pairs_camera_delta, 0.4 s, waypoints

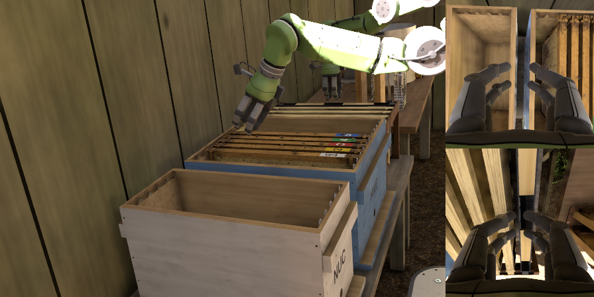R 447 -214 1845, 14 93 33, 46 -35 82, 12, tips 18 -14 147, 18 14 147, -18 14 147, -18 -14 146. L 64 -62 1173, -32 79 53, 46 -36 82, 30, tips 18 23 147, 18 -23 146, -18 -23 147, -18 23 146. Base. Camera 1276, -13 -93 -33

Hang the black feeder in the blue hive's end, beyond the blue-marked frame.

R: position x=+5 y=+33 z=+12 rotation rx=-0.1 ry=+0.0 rz=+0.0 grip=+1 thumb thumb_x=+0 thumb_y=+0 thumb_z=+0 index index_x=+0 index_y=+0 index_z=+0 middle middle_x=+0 middle_y=+0 middle_z=+0 ring ring_x=+0 ring_y=+0 ring_z=+0 | L: position x=+0 y=+0 z=+0 grip=+1 index index_x=+0 index_y=+0 index_z=+0 middle middle_x=+0 middle_y=+0 middle_z=+0 ring ring_x=+0 ring_y=-1 ring_z=+0 | base forward=+0 left=+0 turn_left=+0.0
